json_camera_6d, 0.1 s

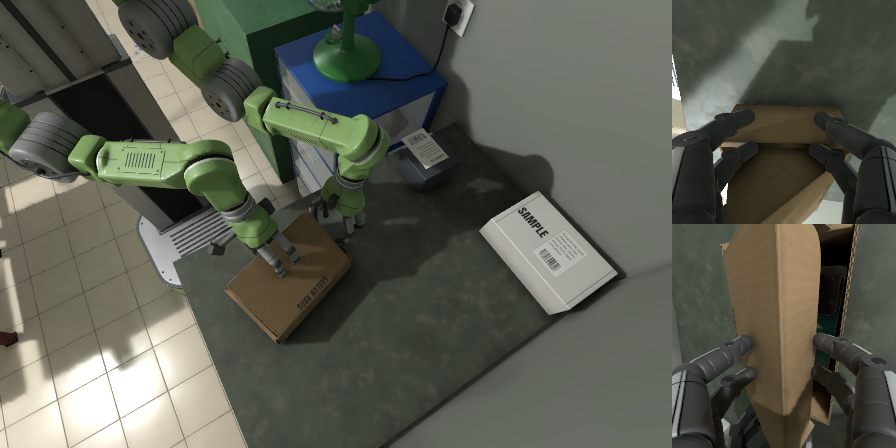R -126 72 707, 30 64 71, -69 -37 62, 57, tips 18 -37 147, 18 36 146, -18 36 147, -18 -37 146. L -8 6 783, -22 60 77, 75 61 -26, 56, tips 18 36 147, 18 -36 147, -18 -36 147, -18 35 147. Base. Camera 799, 2 -42 -91
{"right": {"position": [-0.126, 0.072, 0.707], "rotation": [-0.663, 0.674, -0.326, -0.687, -0.375, 0.622], "gripper": 0.057, "thumb": [0.018, -0.037, 0.147], "index": [0.018, 0.036, 0.146], "middle": [-0.018, 0.036, 0.147], "ring": [-0.018, -0.037, 0.146]}, "left": {"position": [-0.008, 0.006, 0.783], "rotation": [0.625, -0.516, 0.586, 0.749, 0.608, -0.263], "gripper": 0.056, "thumb": [0.018, 0.036, 0.147], "index": [0.018, -0.036, 0.147], "middle": [-0.018, -0.036, 0.147], "ring": [-0.018, 0.035, 0.147]}, "base": [0.000, 0.000, 0.000]}

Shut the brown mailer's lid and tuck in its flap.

{"right": {"position": [-0.131, 0.074, 0.721], "rotation": [-0.663, 0.674, -0.326, -0.695, -0.392, 0.603], "gripper": 0.043, "thumb": [0.018, -0.036, 0.146], "index": [0.018, 0.035, 0.146], "middle": [-0.018, 0.033, 0.146], "ring": [-0.018, -0.035, 0.147]}, "left": {"position": [-0.010, 0.010, 0.792], "rotation": [0.626, -0.525, 0.577, 0.749, 0.610, -0.259], "gripper": 0.056, "thumb": [0.018, 0.036, 0.147], "index": [0.018, -0.036, 0.147], "middle": [-0.018, -0.032, 0.148], "ring": [-0.018, 0.041, 0.148]}, "base": [0.000, 0.000, 0.000]}
